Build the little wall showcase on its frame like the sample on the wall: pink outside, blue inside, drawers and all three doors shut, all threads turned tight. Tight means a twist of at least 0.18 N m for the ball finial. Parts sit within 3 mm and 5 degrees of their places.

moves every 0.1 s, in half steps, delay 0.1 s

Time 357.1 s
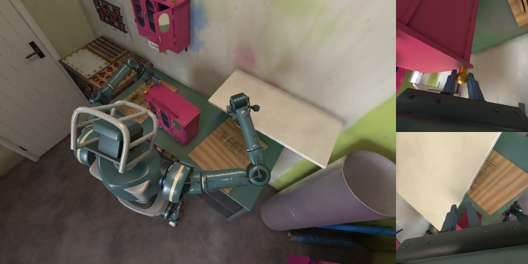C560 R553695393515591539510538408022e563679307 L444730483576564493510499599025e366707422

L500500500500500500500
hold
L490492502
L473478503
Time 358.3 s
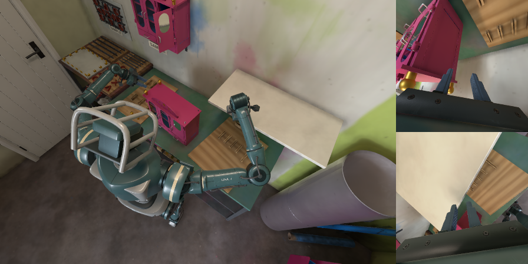C560 R553695393515591539510538408022e563679307 L413741486571568519482492598042e335710408

L441586481507468501500
L448588473507470501500
L454590466506470499500
L458590464505468498500
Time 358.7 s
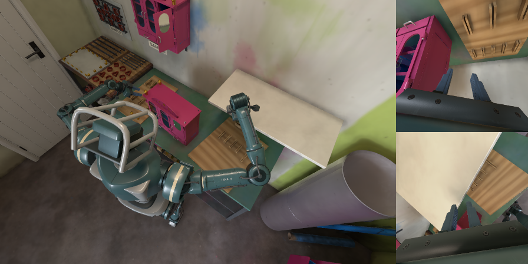C560 R553695393515591539510538408022e563679307 L401757482564568536462487592042e326712399

L456588461503468497500
L451582460502470495500
L443576462499470494500
L438568464494470492500
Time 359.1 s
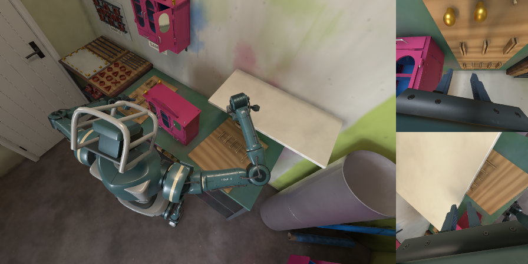C560 R553695393515591539510538408022e563679307 L390778472555565553439486578042e317710388

L437560467491472491500
L442546473492476493500
L446540478492480493500
L456536485494482492500
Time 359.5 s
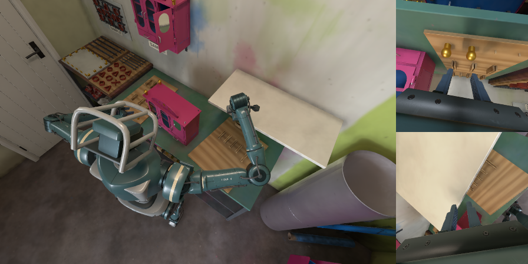C560 R553695393515591539510538408022e563679307 L379789466548564559426494567042e314710384

L480534500496488495500
L499532512497494499500
L506516513
L502506504
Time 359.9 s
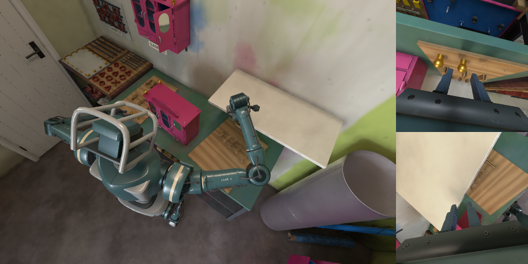C560 R553695393515591539510538408022e563679307 L374796465546564561420499561042e314715382

hold
hold
hold
L509516511499500498500
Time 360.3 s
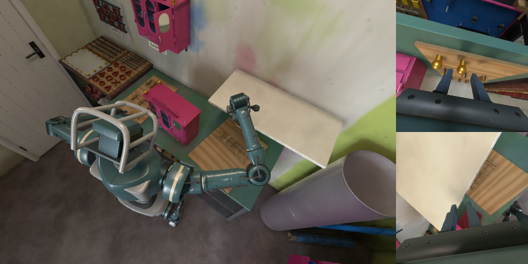C560 R553695393515591539510538408022e563679307 L374797466545565561420499561042e315715383

L517528523
L521530528
L520524524
L511514515
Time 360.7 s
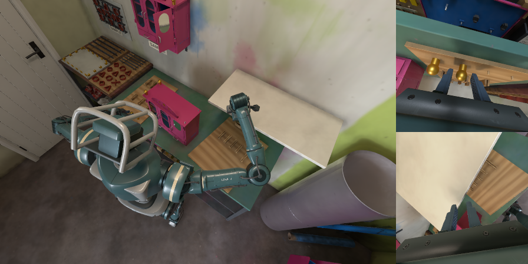C560 R553695393515591539510538408022e563679307 L377802470546564561421499561042e318719387

hold
hold
L499500498500500500480
L500500500
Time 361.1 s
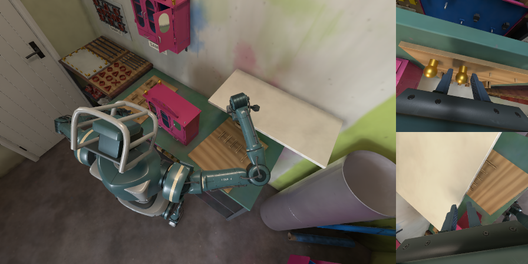C560 R553695393515591539510538408022e563679307 L378803471546564561420499561042e320720389

hold
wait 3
L500502500500500500496
hold
hold
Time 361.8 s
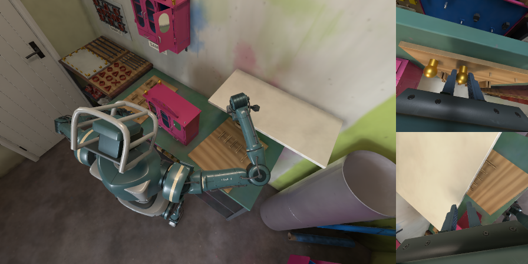C560 R553695393515591539510538408022e563679307 L378803471546564561420499561025e320720389

L499478498
L503454497
L516432491
L530424480497500499500
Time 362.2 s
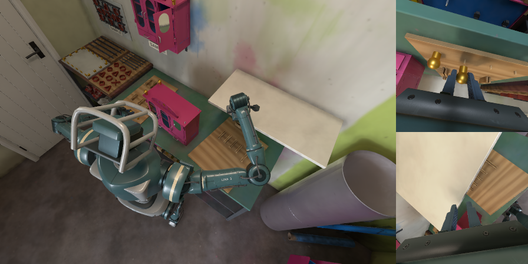C560 R553695393515591539510538408022e563679307 L379797471546565561420499560025e319718388

L548422465496502500500
L564426456496502500500
L570430451496502500500
L570430451496502500500
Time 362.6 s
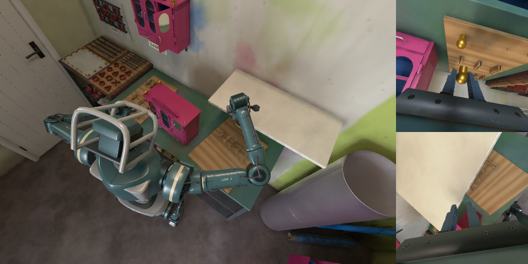C560 R553695393515591539510538408022e563679307 L392779462546567558421501561025e315711384

L571428453496504500500
L569430454496504500500
L568430452496502500500
L570430451496502500500
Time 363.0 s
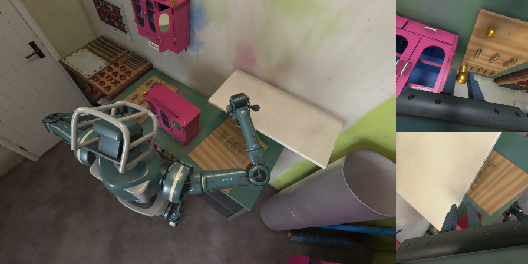C560 R553695393515591539510538408022e563679307 L406763451547569556422503562025e315711386

L570428451496502500500e522516530
L566428453495504498500
L564424452494504496500
L564424452496504495500
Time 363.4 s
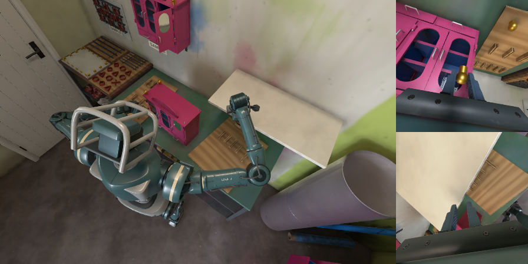C560 R553695393515591539510538408022e563679307 L419749442549570552423506564025e319713391

L564422452496502495500
L562422452495502494500
L560420453494504492500
L560420453494504492500
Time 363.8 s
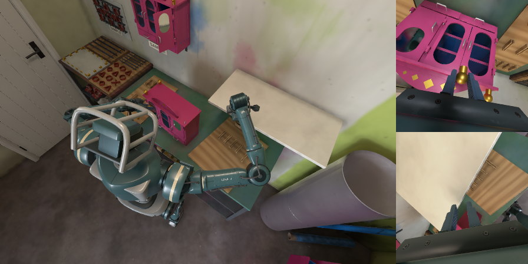C560 R553695393515591539510538408022e563679307 L433732432553570549425511565025e331719401

L564420452495504494500
L566424453497504493500
L574432454
L580444453501502497500
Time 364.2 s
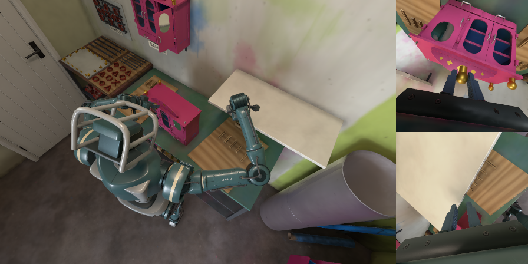C560 R553695393516591539510538408022e563679307 L447715421558568545427517566025e350717415

L590462455506500499500
L597480457510500502500e621446525
L599498462511500506500e610440514
L597514467515498509500e610456501
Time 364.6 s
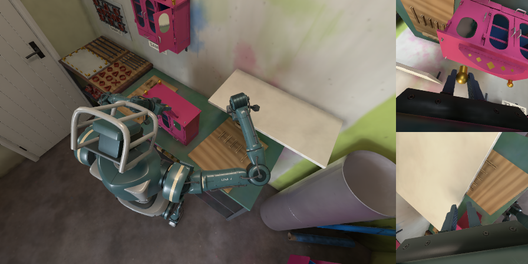C560 R553695393516591539510538408022e563679307 L466708412556567549427513567025e378708423

L594526471515498509500e611478488
L587536474514498507500e597490481
L560550482509500505500
L531560491505500502500
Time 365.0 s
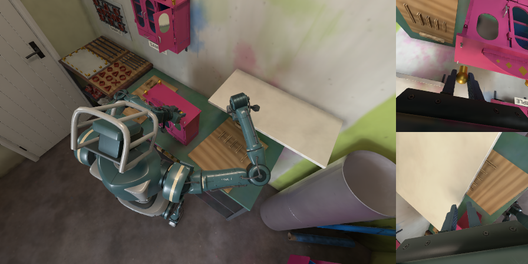C560 R553695393515591539510538408022e563679307 L486715405551564557425501566025e401702421

L510560498
L503548501
L500526500
L500510500
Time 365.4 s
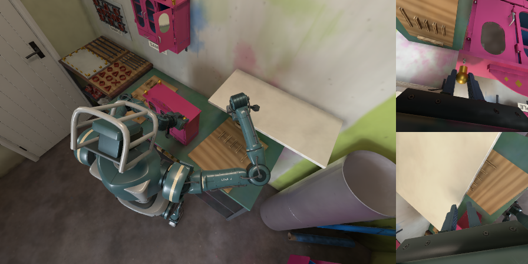C560 R553695393515591539510538408022e563679307 L488726405551564558425500566025e403708420

hold
hold
hold
L500504500
L500508500
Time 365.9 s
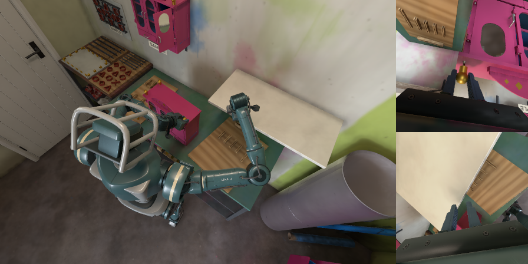C560 R553695393515591539510538408022e563679307 L488726405551564558425500567025e403708420

L500508500
L500506500
hold
L499502498
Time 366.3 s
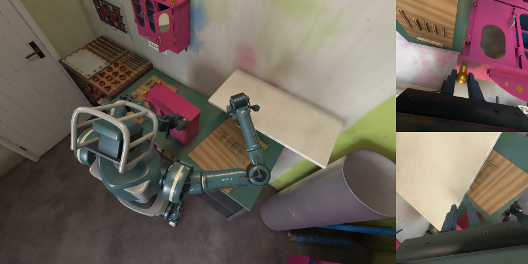C560 R553695393515591539510538408022e563679307 L488728405551564558425500567025e403709420

hold
hold
L502504499
L502508499501502502500
L502506499500516500500
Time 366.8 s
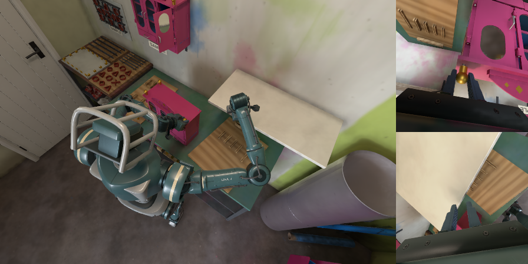C560 R553695393515591539510538408022e563679307 L488729405551564558425500567026e403710420

L502504499500532500505
L502504499498538501500e444500512
L502504499499538503500
L502504499501538502500
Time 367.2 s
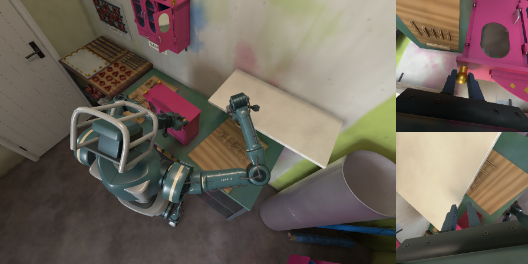C560 R553695393515591539510538408022e563679307 L488729404561564547439500579025e395710422

L502504499500536500500
L500502500500524500500
hold
hold
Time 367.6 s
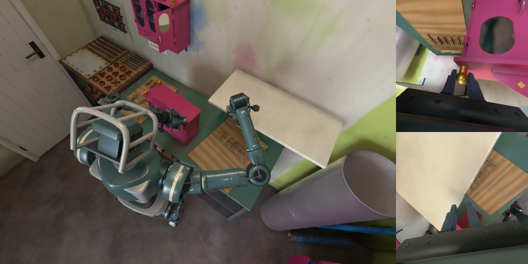C560 R553695393515591539510538408022e563679307 L489729404571564531460500592025e385710423

hold
L500500500501500502510
L502500499501500502505
L504498494
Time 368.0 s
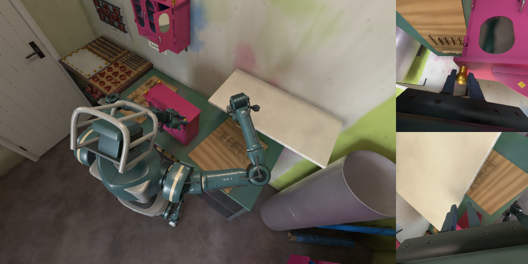C560 R553695393515591539510538408022e563679307 L489729404570564531460499592031e386710423

L506498493
L515498500
L522498505
L516500510
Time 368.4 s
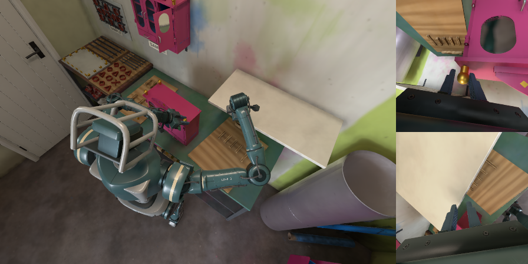C560 R553695393516591539510538408022e563679307 L490729404570564531460499592031e388710423

L499500512
L472500502e471494504
L456500485
L469500481
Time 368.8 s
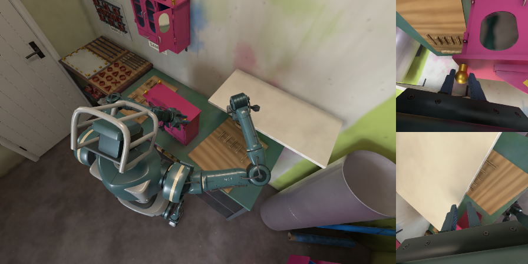C560 R553695393515591539510538408022e563679307 L488729404570564531461499592031e384709423

L495500485
L528500498
L544500515
L532500518
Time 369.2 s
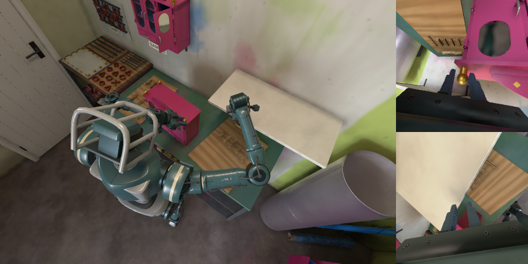C560 R553695393516591539510538408022e563679308 L488729403570564531460499592031e386709423

L505500515
L475500503
L458500484
L469500479
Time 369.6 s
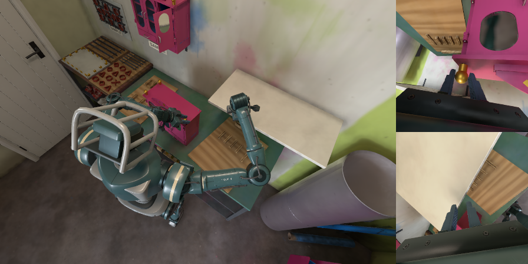C560 R553695393515591539510538408022e563679307 L490729405570564531461499592031e386710423

L494500483
L528500498
L544500515
L533500520
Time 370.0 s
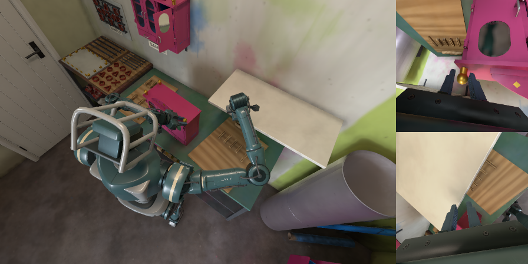C560 R553695393516591539510538408022e563679308 L488729403570564531460499592031e386710423

L507500515
L474500501e471494504
L456500485
L469500481
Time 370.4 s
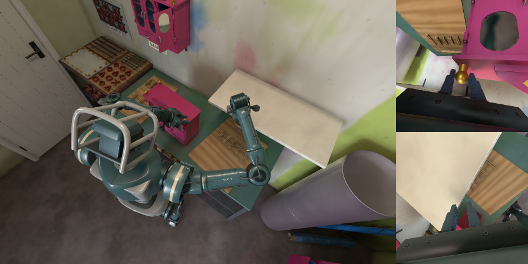C560 R553695393515591539510538408022e563679307 L490729405570564531460499592031e386710423

L495500485
L528500498
L544500515
L532500518
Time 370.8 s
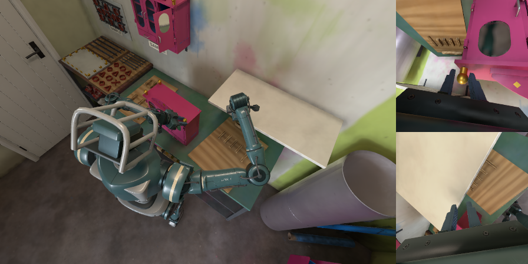C560 R553695393516591539510538408022e563679308 L488729403570564531460499592031e386709423

L505500515
L472500502
L456500485
L469500481
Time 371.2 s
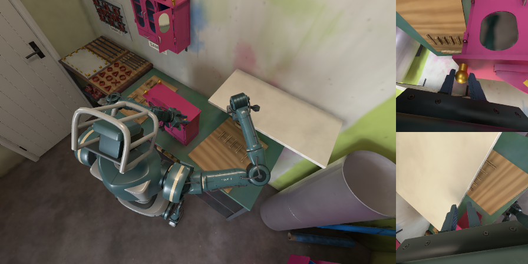C560 R553695393515591539510538408022e563679307 L490729405570564531461499592031e386710423

L495500485
L528502498
L544502515
L532500518
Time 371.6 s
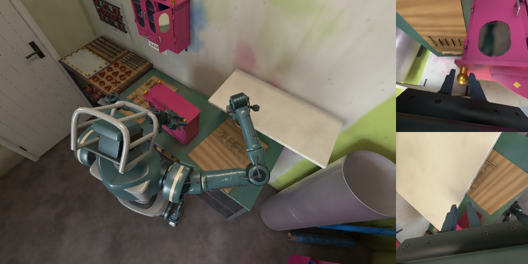C560 R553695393515591539510538408022e563679308 L488729403570564531460499592031e386710423

L505500515
L475500503
L456500485e466494502
L469500479
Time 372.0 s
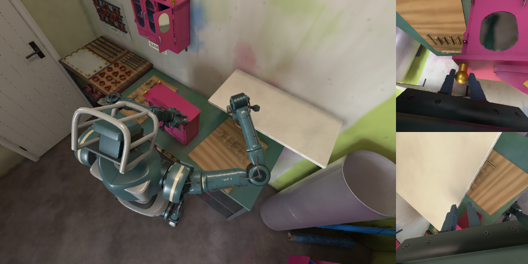C560 R553695393515591539510538408022e563679307 L490729405570564531461499592031e386710423

L495500485
L528500498
L544500515
L532500518
